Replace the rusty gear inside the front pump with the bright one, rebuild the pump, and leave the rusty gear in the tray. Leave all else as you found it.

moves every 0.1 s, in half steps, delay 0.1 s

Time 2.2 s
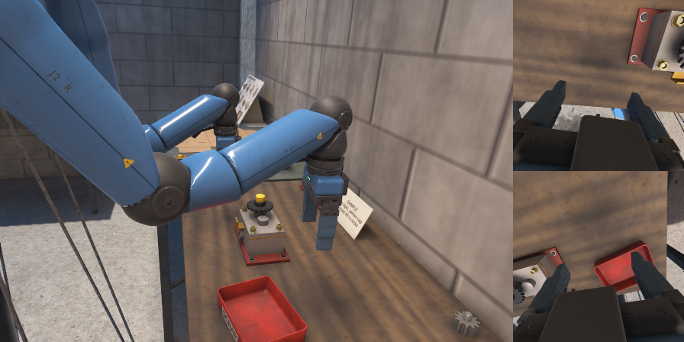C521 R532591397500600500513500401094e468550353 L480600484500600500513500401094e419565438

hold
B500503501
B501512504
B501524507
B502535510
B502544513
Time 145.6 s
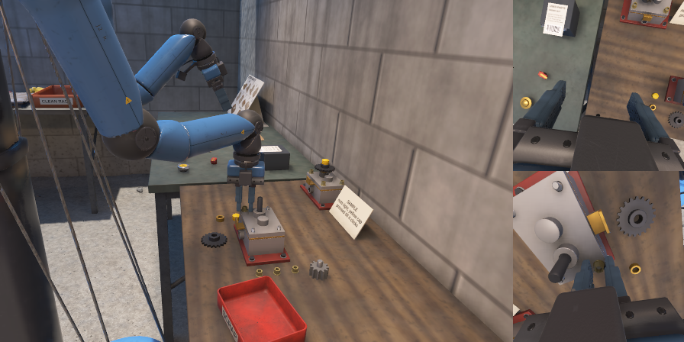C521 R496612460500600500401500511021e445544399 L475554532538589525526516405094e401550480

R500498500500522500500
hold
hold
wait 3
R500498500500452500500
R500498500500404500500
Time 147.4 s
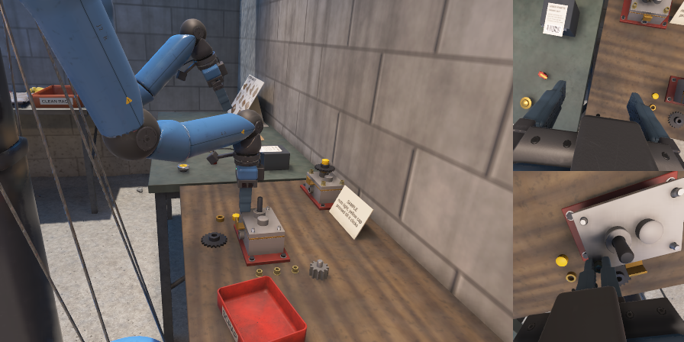C521 R496612460500600500524500403012e445544399 L475554532538589525526516405094e401550480

R498498500500384500500
R498498500500386500500
R498498500500386500500
R498498500500384500500
R500498500500386500500
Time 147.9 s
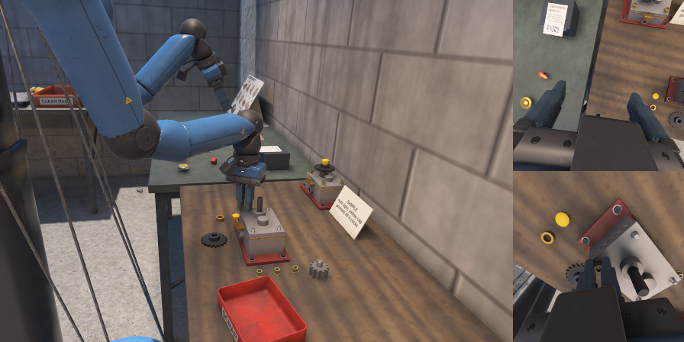C521 R496612460500600500597500476012e445544399 L475554532538589525526516405094e401550480

R500498500500386500500
R500498500500384500500
R500498500500384500500
R500498500500386500500
R500498500500386500500
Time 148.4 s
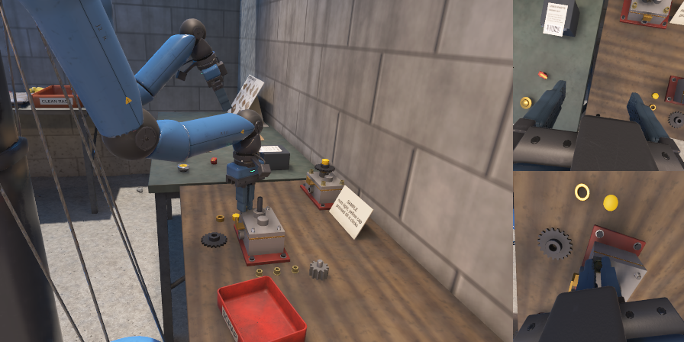C521 R495612460500600500566500575012e445544399 L475554532538589525526516405094e401550480

R500498500500386500500
R500498500500392500510
R500498500500432500509
hold
hold
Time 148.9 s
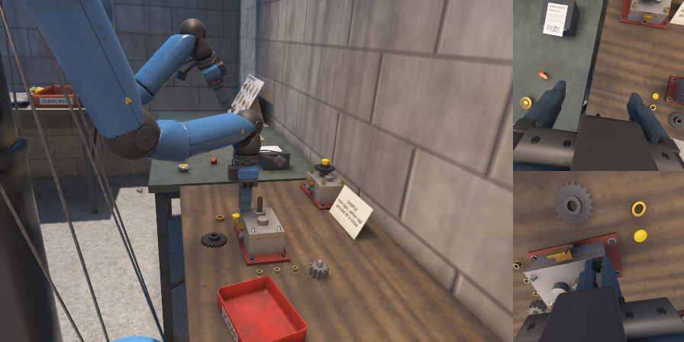C521 R495611460500600500479500598014e445544399 L475554532538589525526516405094e401550480

R500500500500500500500
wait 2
R499500498500548500500
R499500498500598500500
R500500500500614500500
R500500500500614500500
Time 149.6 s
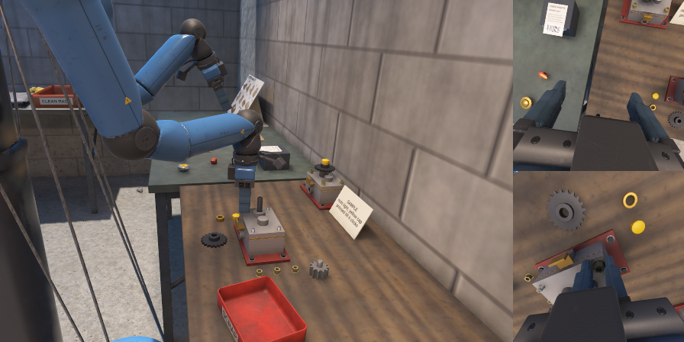C521 R495611460500600500513500599021e445544399 L475554532538589525526516405094e401550480

R500500500500614500500
R500500500500616500500
R500500500500616500500
R500500500500614500500
R500500500500614500500
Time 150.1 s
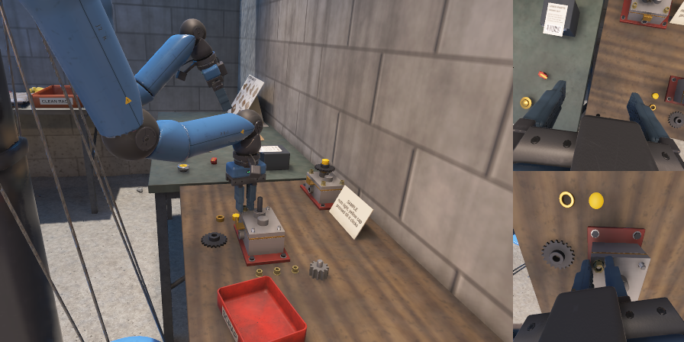C521 R496612460500600500594500534021e445544399 L475554532538589525526516405094e401550480

R500498500500616500500
R498498500500616500500
R498500500500614500500
R500500498500614500500
R500500500500616500500
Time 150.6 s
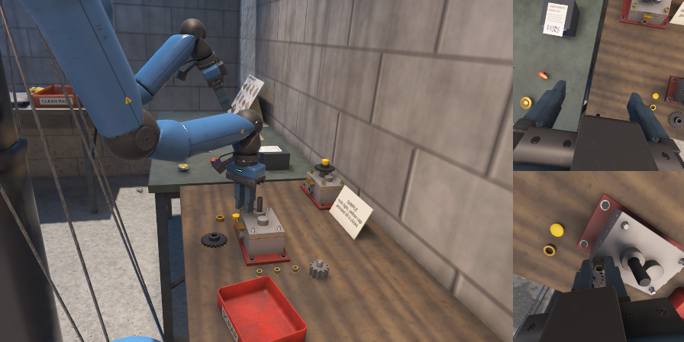C521 R495612460500600500574500432021e445544399 L475554532538589525526516405094e401550480

R500498500500616500500
R500498500500614500500
R500500500502614500500
R500500500500614500500
R500500500500614500500
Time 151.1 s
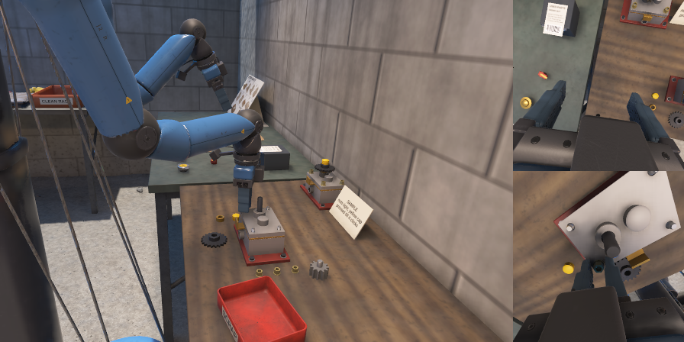C521 R496611460500600500474500403021e445544399 L475554532538589525526516405094e401550480

R500500500500616498500
R498500500500616498500
R498498500500614500500
R500498500500614500500
R500500500500608500479
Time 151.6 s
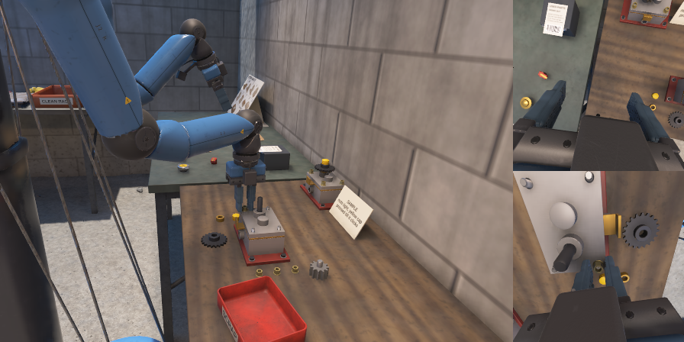C521 R495611460500600500402500478021e445544399 L475554532538589525526516405094e401550480

R500500500500568500500
hold
hold
hold
R500500500500500500500
hold
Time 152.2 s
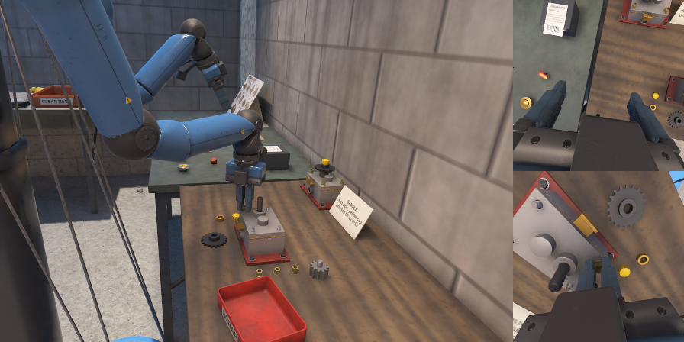C521 R495612460500600500404500530012e445544399 L475554532538589525526516405094e401550480

hold
R500500500500452500500
R500500500500402500500
R500500500500386500500
R500500500500386500500
R500500500500386500500
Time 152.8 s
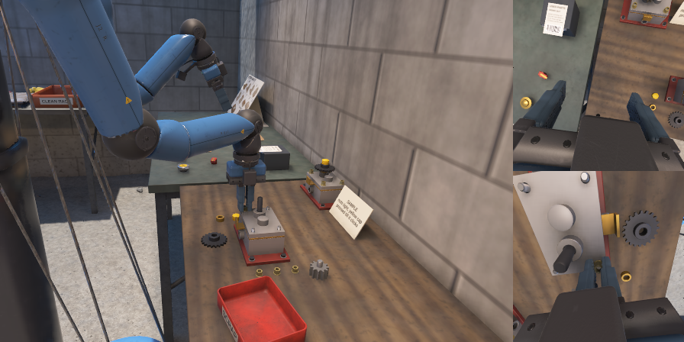C521 R496611460500600500407500462012e445544399 L475554532538589525526516405094e401550480

R498500500500386500500
R498500500500384500500
R498500500500384502500
R498500500500386502500
R498500500500386500500
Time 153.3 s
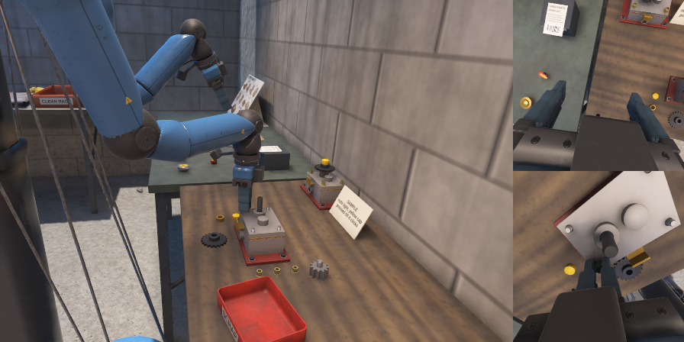C521 R496611460500600500491500400012e445544399 L475554532538589525526516405094e401550480

R498500500500384500500
R499500498500384500500
R499500498500386500500
R499500498498386500500
R499500498498384500500
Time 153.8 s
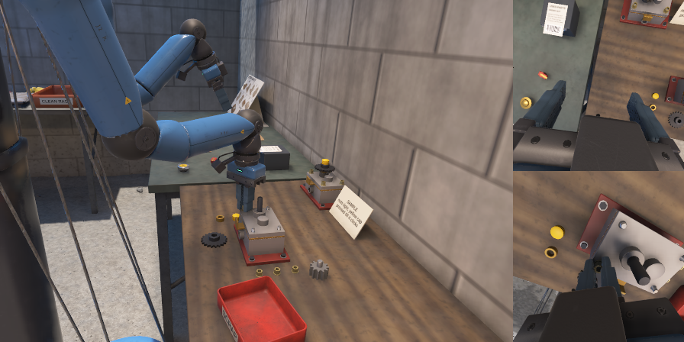C521 R496611460500600500584500446012e445544399 L475554532538589525526516405094e401550480

R499500498498384500500
R499500498498386500500
R499500498498386500500
R500500498500386500500
R500500498500386500500
